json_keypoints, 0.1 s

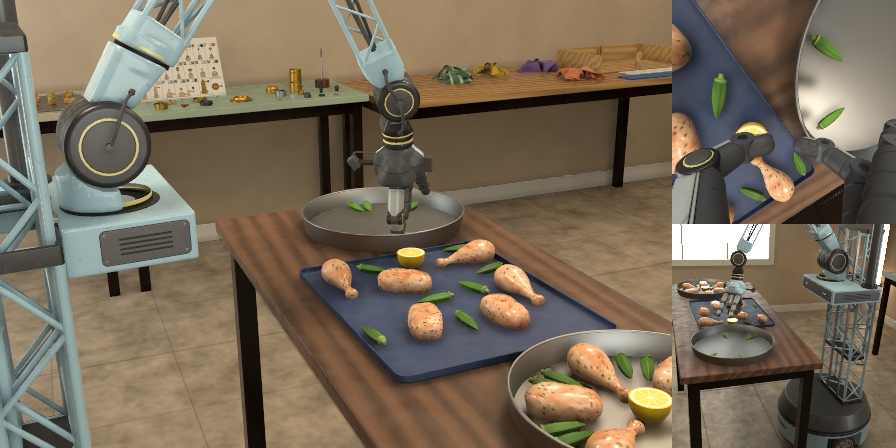R 637 68 81, 13 16 -98, 59 78 21, 21, tips 0 -23 158, 30 125 157, 0 21 160, -30 125 157. Base. Camera -92 -1344 604, 36 88 -31, 92 -39 -3
{"arm": {"points": [622.2, 48.7, 198.8, 625.3, 52.4, 77.1, 649.6, 84.3, 85.6], "thumb": [0.0, -23.4, 157.9], "index": [30.3, 124.8, 157.0], "middle": [0.0, 20.9, 159.8], "ring": [-30.3, 125.0, 156.6]}, "base": [0.0, 0.0, 0.000]}

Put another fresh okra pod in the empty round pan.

{"arm": {"points": [617.4, -6.4, 198.7, 620.1, -2.4, 77.1, 640.6, 32.1, 85.6], "thumb": [0.0, -23.4, 158.0], "index": [30.3, 124.1, 157.3], "middle": [0.0, 20.3, 159.7], "ring": [-30.3, 124.1, 156.5]}, "base": [-0.1, 0.0, 0.000]}
